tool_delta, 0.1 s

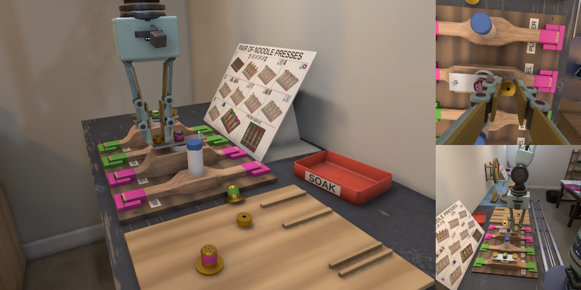R -146 229 664, 0 100 0, -93 0 -37, 25. Camera 329, -1 37 93, 100 3 0

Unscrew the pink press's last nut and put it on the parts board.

R500500500500500461491
